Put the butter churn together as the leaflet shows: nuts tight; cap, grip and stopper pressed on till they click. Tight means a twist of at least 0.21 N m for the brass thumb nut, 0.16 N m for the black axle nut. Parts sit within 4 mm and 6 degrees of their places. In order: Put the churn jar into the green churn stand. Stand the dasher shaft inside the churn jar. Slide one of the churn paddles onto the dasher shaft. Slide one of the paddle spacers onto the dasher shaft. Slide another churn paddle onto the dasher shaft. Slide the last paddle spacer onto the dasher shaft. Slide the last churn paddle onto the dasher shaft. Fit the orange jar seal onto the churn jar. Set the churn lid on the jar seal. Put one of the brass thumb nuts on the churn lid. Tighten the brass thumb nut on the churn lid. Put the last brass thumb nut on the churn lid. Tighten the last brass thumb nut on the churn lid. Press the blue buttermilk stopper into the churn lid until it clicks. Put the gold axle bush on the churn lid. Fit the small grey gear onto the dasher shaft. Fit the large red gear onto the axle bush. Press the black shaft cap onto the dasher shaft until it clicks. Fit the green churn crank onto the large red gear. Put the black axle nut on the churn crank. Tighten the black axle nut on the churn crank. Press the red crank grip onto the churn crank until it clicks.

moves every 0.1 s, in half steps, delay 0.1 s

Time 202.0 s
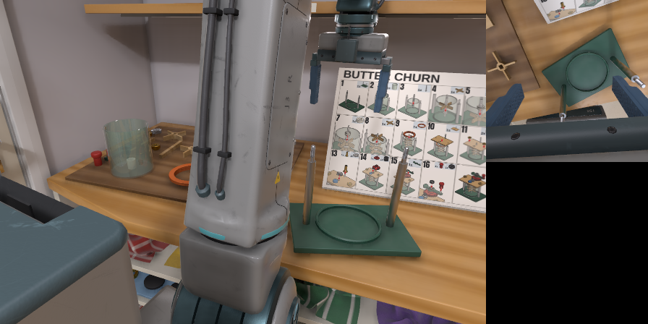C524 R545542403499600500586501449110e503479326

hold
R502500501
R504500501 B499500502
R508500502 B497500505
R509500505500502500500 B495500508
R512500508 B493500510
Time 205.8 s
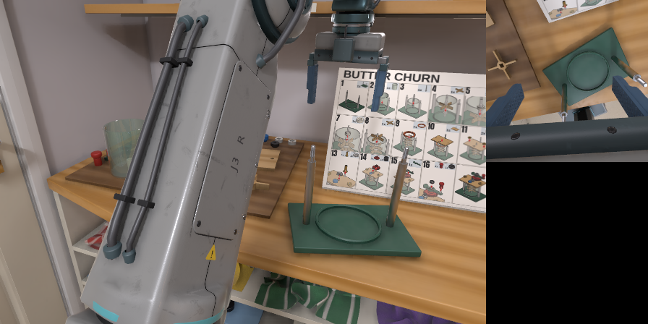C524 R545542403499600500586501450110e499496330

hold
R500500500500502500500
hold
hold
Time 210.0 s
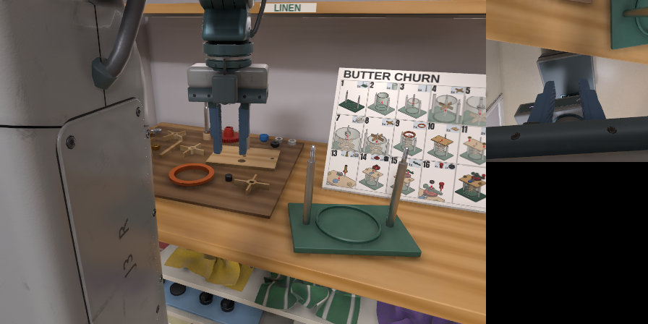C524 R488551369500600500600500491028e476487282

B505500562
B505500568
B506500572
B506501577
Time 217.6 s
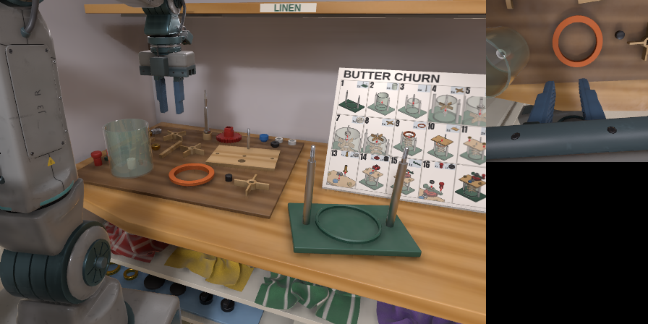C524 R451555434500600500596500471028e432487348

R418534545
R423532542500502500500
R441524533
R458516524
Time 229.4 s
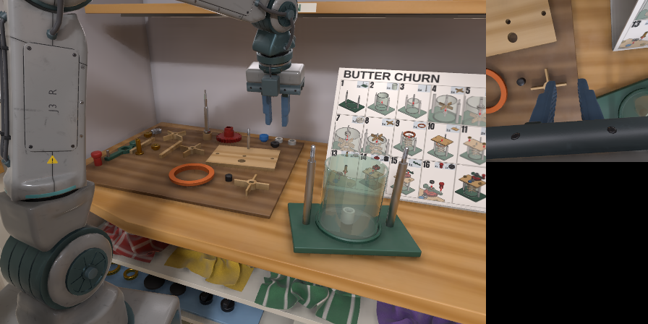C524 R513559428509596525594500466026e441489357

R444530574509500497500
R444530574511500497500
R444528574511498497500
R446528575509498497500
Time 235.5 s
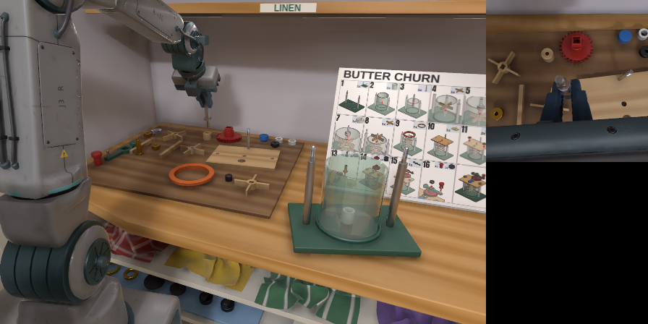C524 R474557472516580559597500474010e435488359

R538458447498496499500
R540458448
R540456448497496501500
R540458448497496501500
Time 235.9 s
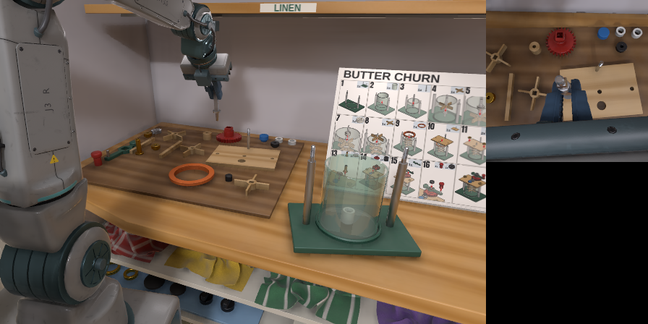C524 R481550463514580558597500476010e435487351

R542458449497496501500
R544462449
R546460450498496499500
R544462449496496499500
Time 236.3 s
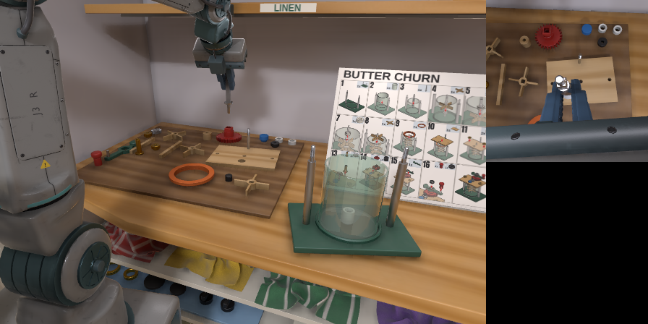C524 R490541452512581557598500479010e434487346

R546464450496496501500
R547466448
R548466449497498501500
R549468447498496499500
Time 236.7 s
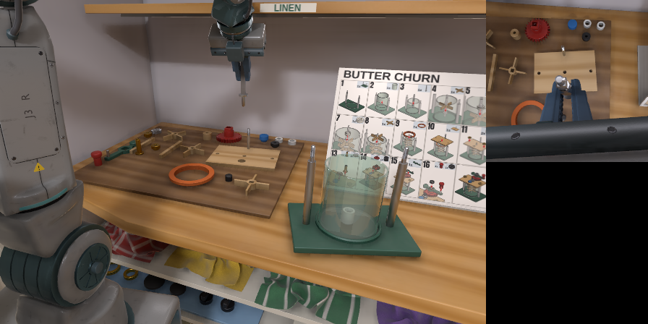C524 R500534442511582556598500481010e435487343

R548470449498496499500
R549472447497496501500
R549474447
R552476445498498499500
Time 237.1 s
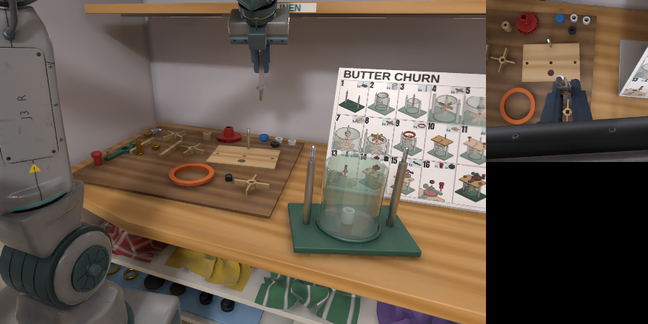C524 R510528431509583555599500484010e436487344

R550478445498496499500
R550482445
R552486445500496500500
R552490443500496500500
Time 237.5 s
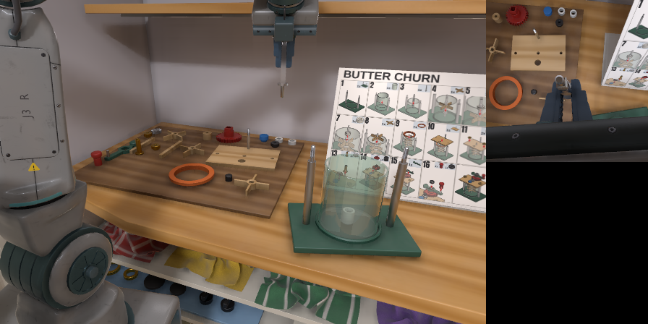C524 R522524418507583555599500487010e439487347

R551494441500496500500
R551498441
R549502440498496499500
R548508442
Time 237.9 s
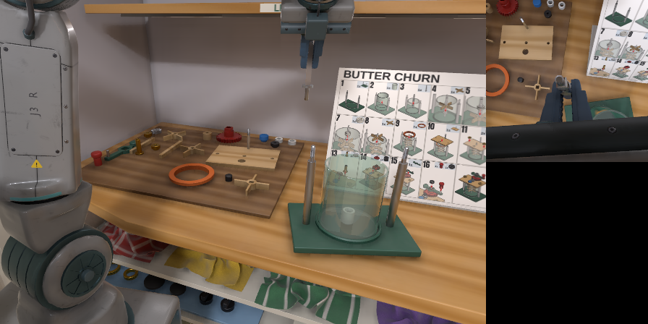C524 R532524406506584554600500490010e444488352

R546514442499496502500
R545520439
R543526440500496500500
R538534443e533510521
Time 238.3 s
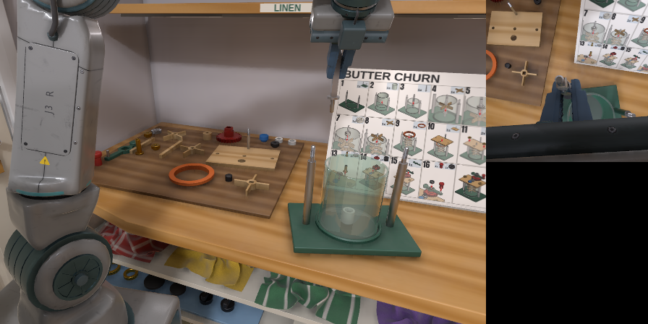C524 R541528395504584555600500492010e451490356

R534540446500496500500e534512519
R529548451
R526556454498498499500
R514566471498498499500
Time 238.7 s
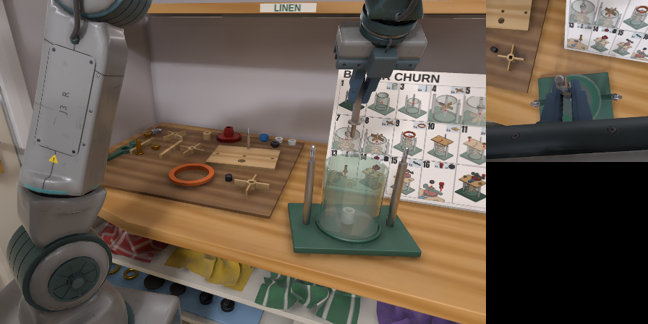C524 R547537385503584555600500494010e457492359

R506574489
R501578498
R500578500
R500580500
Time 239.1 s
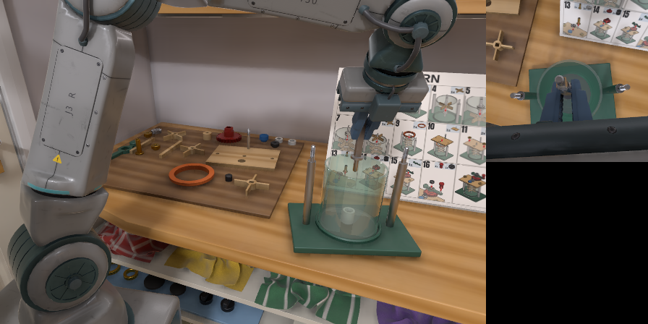C524 R548553383503584554600500495010e459493360

R500578500
R498566499
R498550499
R500528500
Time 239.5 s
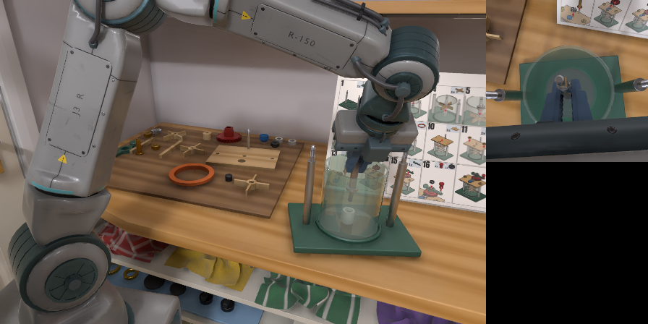C524 R548567383503584554600500495010e462494362

hold
hold
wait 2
R500508500
R501516498502502501500
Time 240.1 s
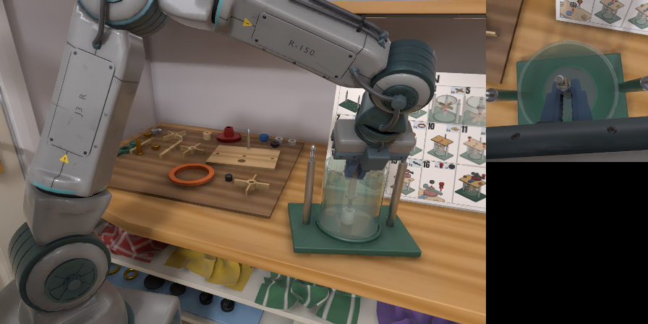C524 R548569383503584554600500495010e462494362

R503522499
R501522498
R500526500
R500526500498500499500e506506513
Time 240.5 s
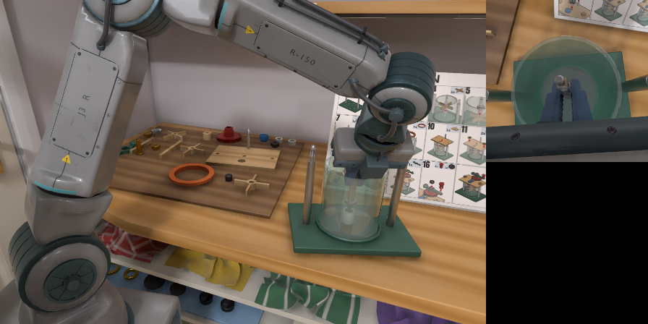C524 R548574383503583555600500494010e464495363

R500516500
hold
hold
R500500500500500500514
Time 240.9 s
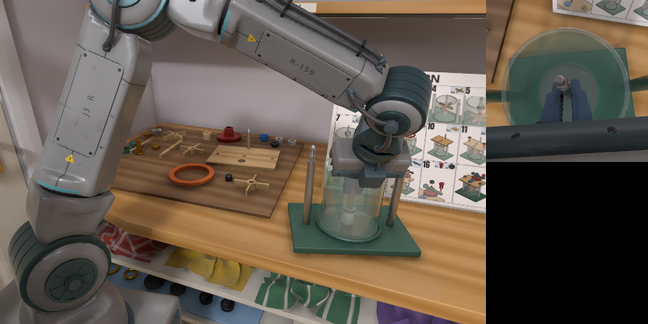C524 R548576383503584555600500494010e465496364

R500500500500500500507
hold
hold
R498496499
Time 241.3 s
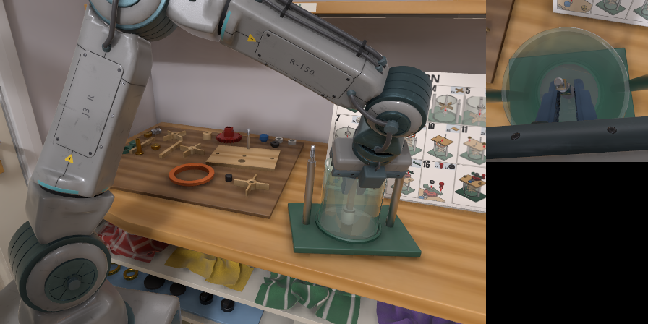C524 R548576383503584555600500494017e465496364

R500474500
R500448500
R500426500
R498414499
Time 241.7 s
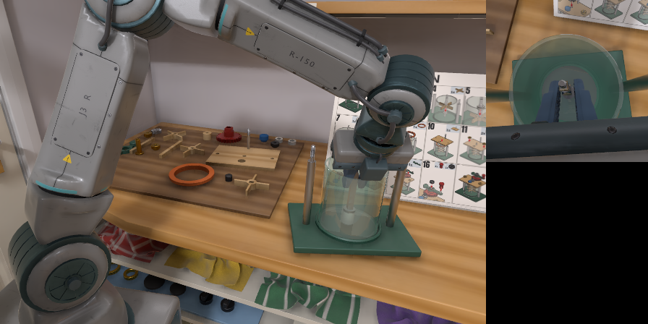C524 R548569383503584555600500494017e462494362

R500410500
R500410500
R497416503498500499500
R491424510496502501505
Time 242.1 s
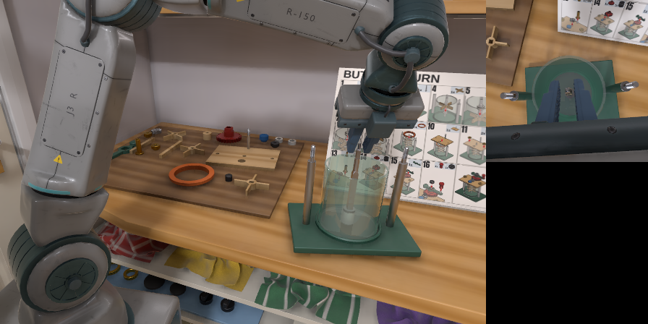C524 R548551383503584554600500494017e458493359

R477444526491504501500
R465466541487506502497
R457492549485506501500
R454512550485506501500
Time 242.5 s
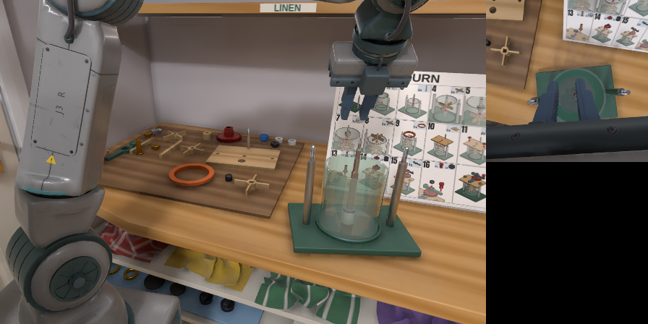C524 R541541390505588547600500490019e451490357

R457526549487506502500
R457534547487506502500
R460542544487504502500
R461544542485504501500
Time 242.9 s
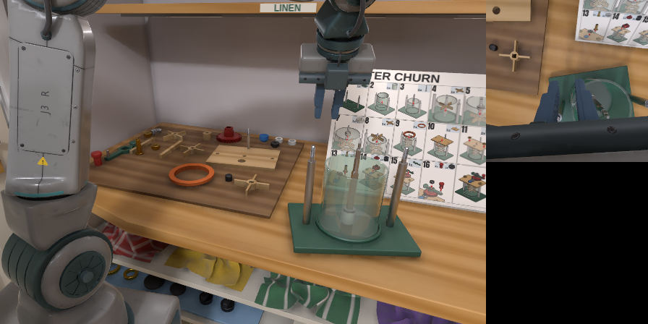C524 R533548400505593538599500486019e445489354

R461546542485506501500
R462548540487506502500
R462550538487506502500
R462550538486506504500
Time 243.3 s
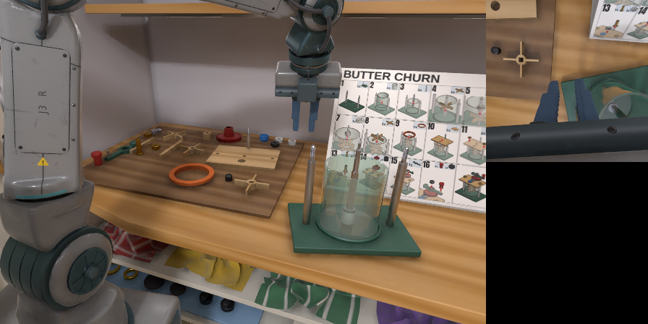C524 R526556407505596529598500482019e442489355

R462550538486506504500
R465550537486506504500
R465552537486506504500
R462552538486504504500
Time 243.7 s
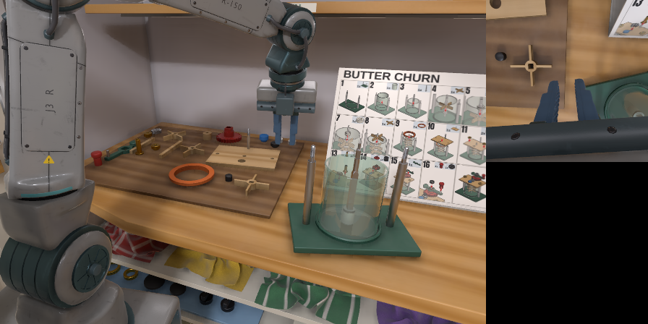C524 R518567415504598519598500478019e442489360

R462550538487506502500
R463550536486506504500e495508547
R463550536486506504500
R463550536486506504500
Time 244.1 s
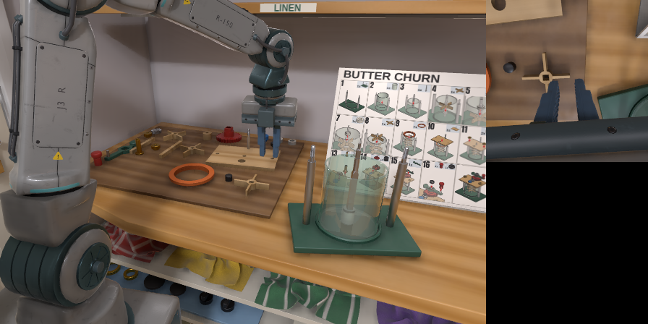C524 R510577422502600509597501474019e442491369

R469544530489504503500
R475534524491504503500
R487520513
R494506504
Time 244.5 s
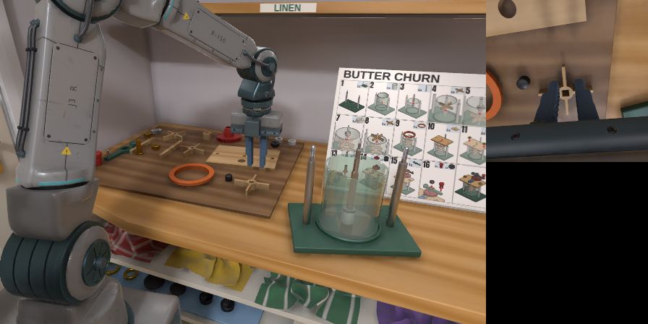C524 R504586428500600500596500471019e442493376

hold
hold
R503522503
R505542504498500499500
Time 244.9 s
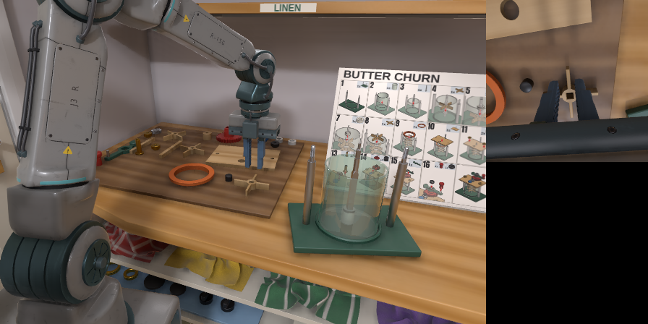C524 R504586429500600501596500471019e442494377

R503546503
R502532501
R501516498
hold
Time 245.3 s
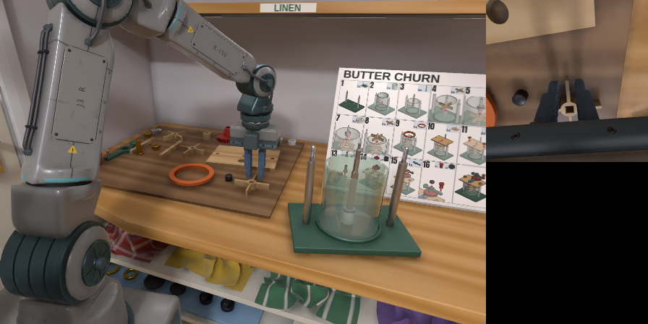C524 R505595429500600500596500471019e443495380

hold
R500498500500500500481
hold
hold
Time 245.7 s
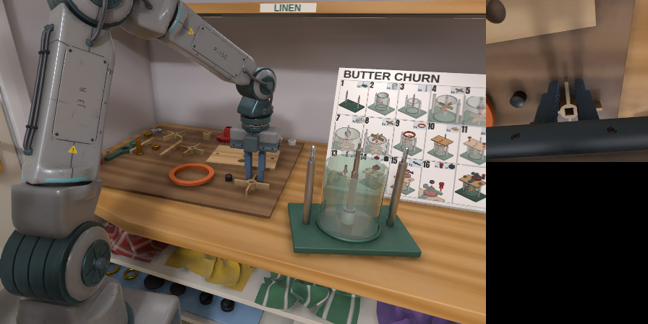C524 R505594429500600500596500471004e443495380

hold
R500498500
R500486500
R500472500
R500468500
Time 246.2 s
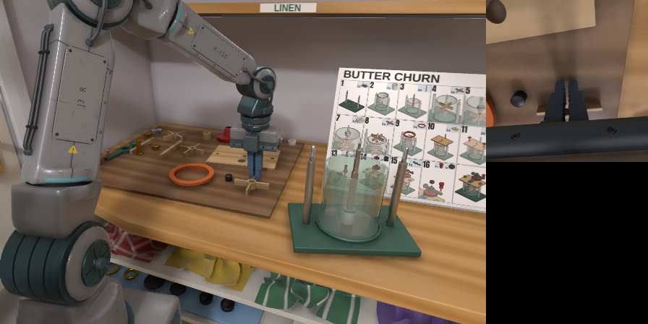C524 R505593429500600500596500471004e443495379

R500472500
R500484500
R500494500
hold
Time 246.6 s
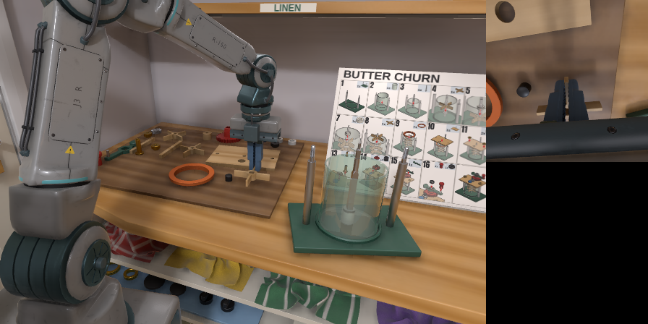C524 R505588429500600500596500471004e442494378

hold
R515482486500498500500
R534462473500496500500
R554440459502492501500
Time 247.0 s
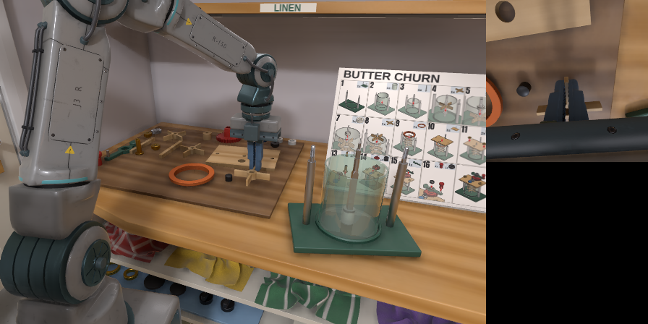C524 R506586427500600500596500472004e443493376

R564432453500490500500
R572426454500490500500
R575426457500490500500
R576426460500488500500
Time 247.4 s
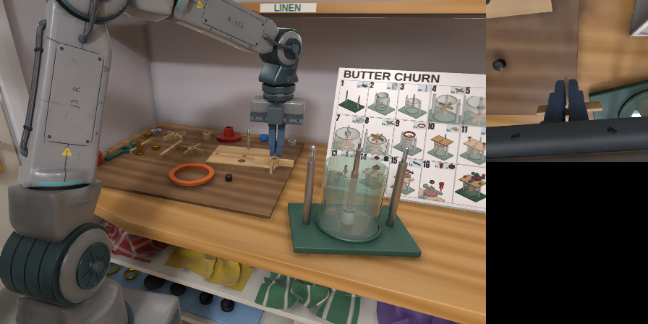C524 R522570417500600500598500479004e448493373

R575426457498488499500
R569430449498490499500
R563436436500490500500
R552444424500490500500
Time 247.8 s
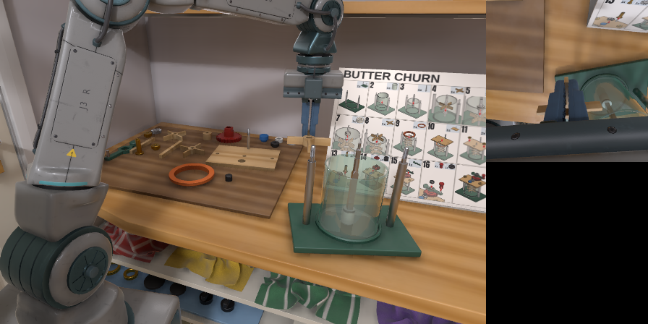C524 R536555407500600500599500487004e455495374

R543454421500490500500
R531468437500492500500
R522478452
R510490476500498500500
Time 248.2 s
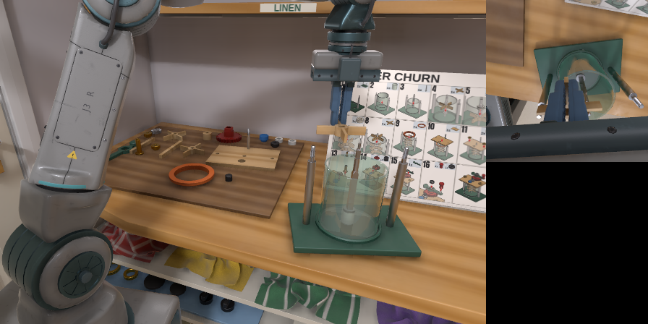C524 R543548394500600501600500493004e459495370

hold
hold
hold
R500500500
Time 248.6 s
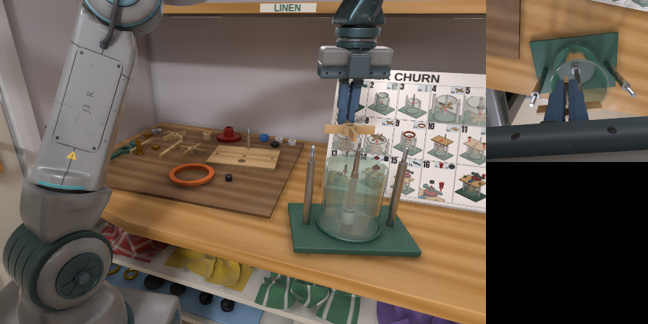C524 R544547393500600501600500493004e459495370

hold
R508504494498498499500
R523510487
R528518484498496499500
R518526489
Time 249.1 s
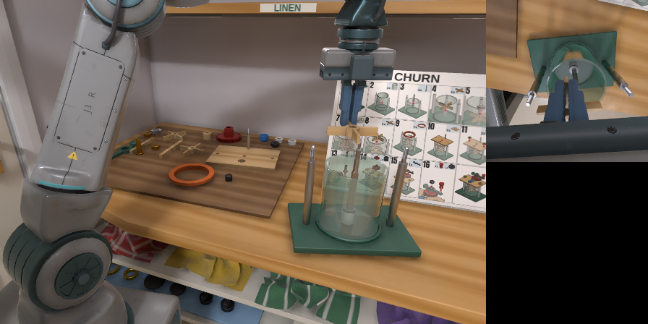C524 R548549390500600500600500495004e462496371

R506532496
R500536500e499504510
R500540500
R499544502
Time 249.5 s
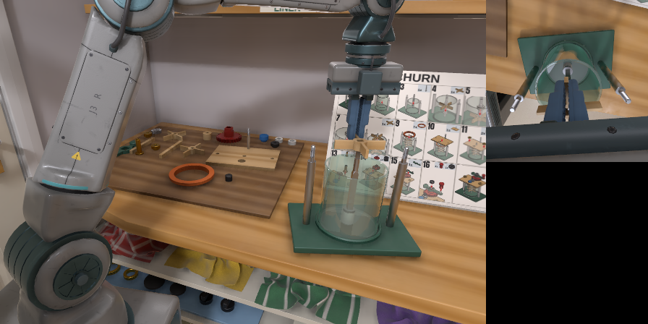C524 R548557390500600499600500495004e462497373

R500544500
R500540500
R500532500
R500526500
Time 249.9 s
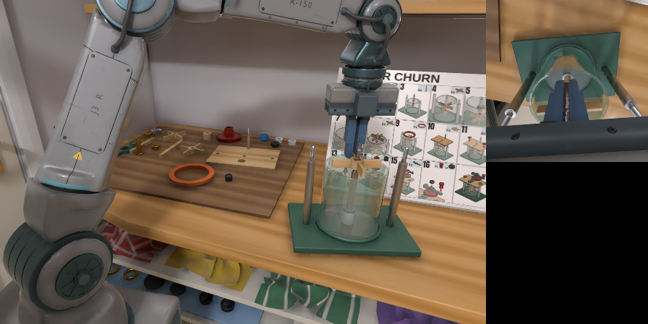C524 R548564390500600499600500495004e462497373

R500518500
R500510500
hold
hold
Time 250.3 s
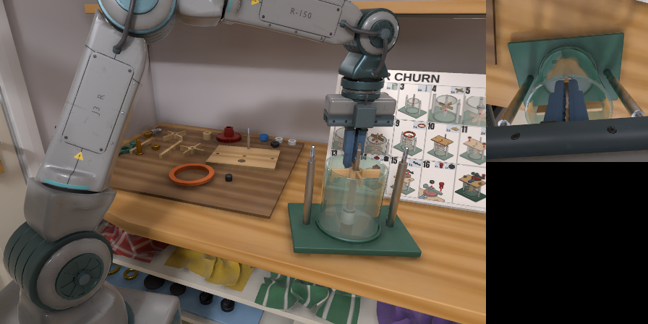C524 R548567390500600499600500495004e462498374

hold
R500524500
R500548500
R499566502
R499564502
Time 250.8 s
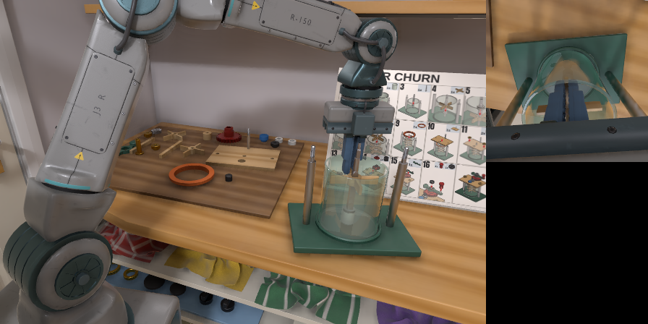C524 R548574390500600499600500495004e463499375

R500552500
R501536498
R501516498
R500504500
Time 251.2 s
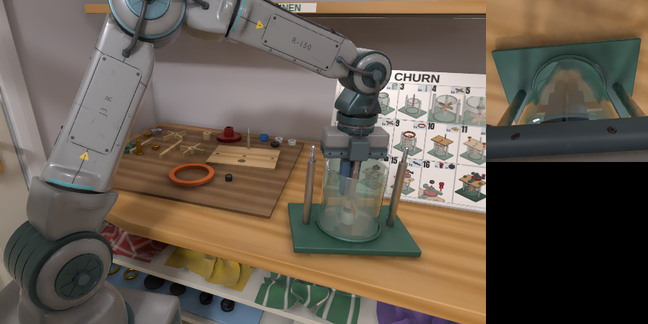C524 R548584390500600499600500495004e465500376

hold
hold
R500500500500500500514
R500500500500500500506
hold
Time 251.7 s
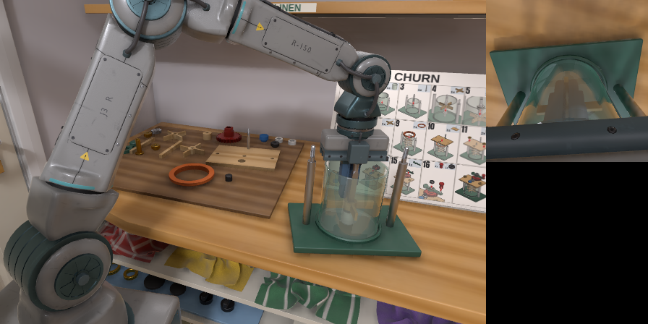C524 R548584390500600499600500495011e465500376

hold
R500484500
R500458500
R500430500
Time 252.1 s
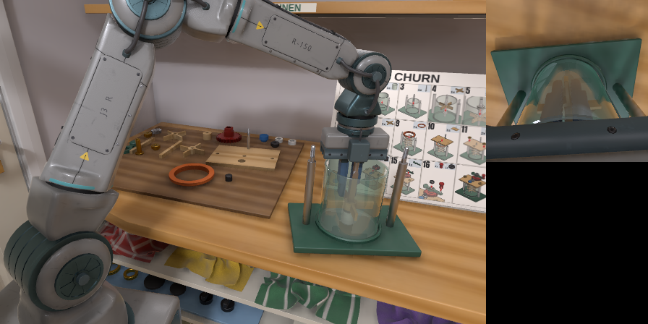C524 R548578390500600500600500495010e464499375

R500414500
R497406501500496500500
R495404503497488501500
R484414518496478501527
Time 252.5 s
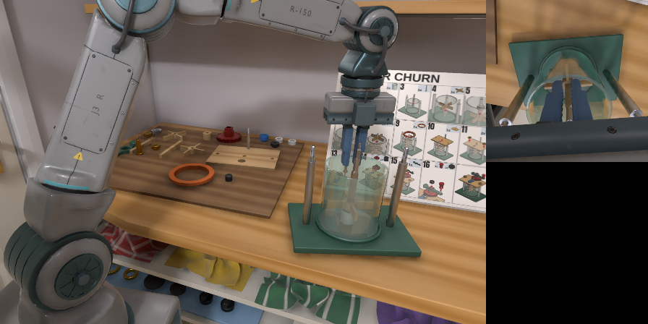C524 R548559391500600498600500501010e462497372

R466432539494468500500
R445460558494462500500
R434492567494460500500
R433524564492460499500
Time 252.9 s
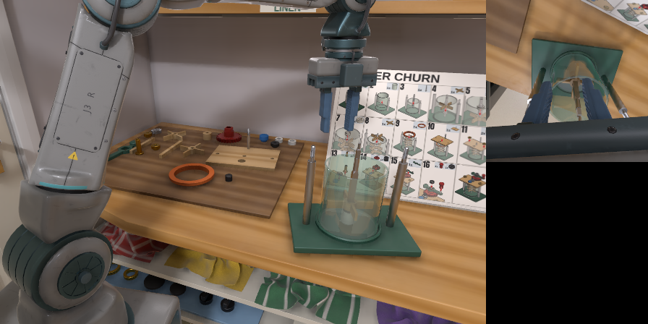C524 R536553402502600494596500527037e455495371

R433546558492460498500e458488499
R439562552494460498500
R447572546494460498500
R458582543492460498500
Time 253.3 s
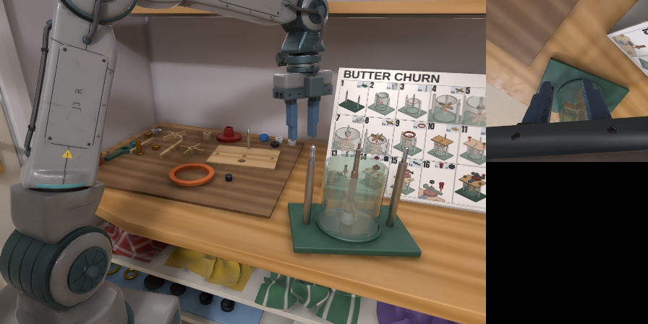C524 R524566412506599490585500553037e448493371

R469586544493460496500
R481584551496460494500
R496576564496460494500
R509562576496460494500
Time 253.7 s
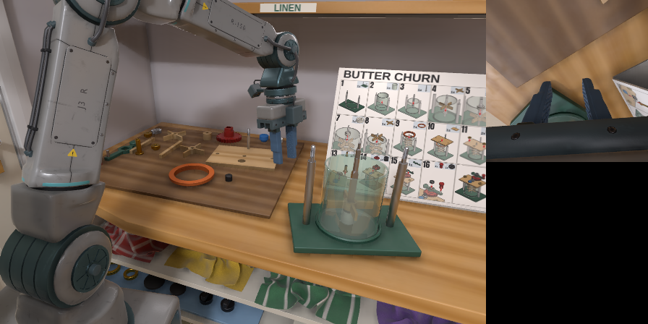C524 R521581422512599489569500573037e449495377

R517546590496460494500
R523530596497460495500
R524518600497460495500
R523510602498460493500
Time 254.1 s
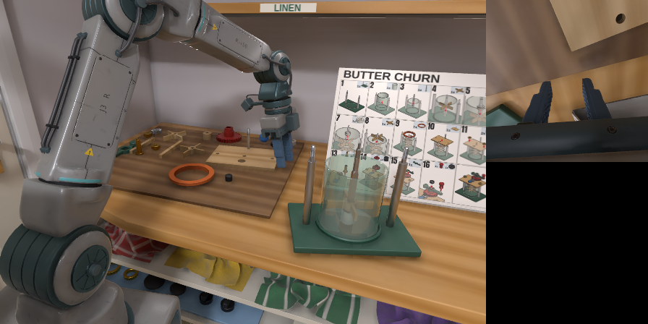C524 R525589441518598490545500589037e454502390

R523504604498460493500
R523500604499460491500e517546556
R523496604499460491500e518548554
R520494606501460492500e522550549
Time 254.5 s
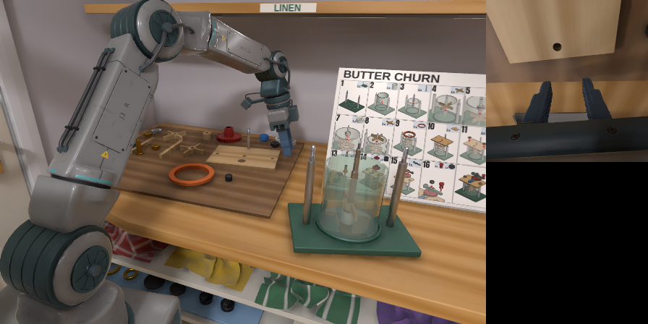C524 R530589463526597495518500598037e458512401

R520492606500460494500e529554547
R519494603500460494500
R518492599501462492500
R514494585502468492500
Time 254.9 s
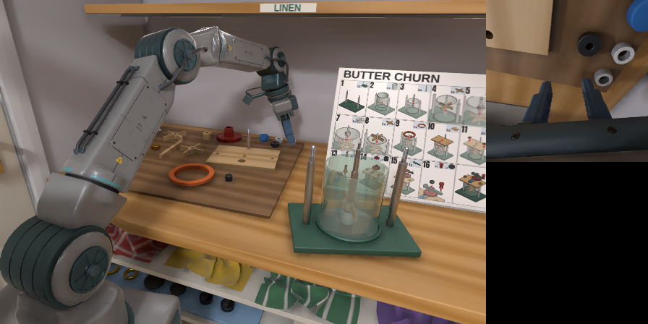C524 R534587486531595504487500599037e464524411

R510496564502476494500
R506498540501486496500
hold
R501500504502498501500
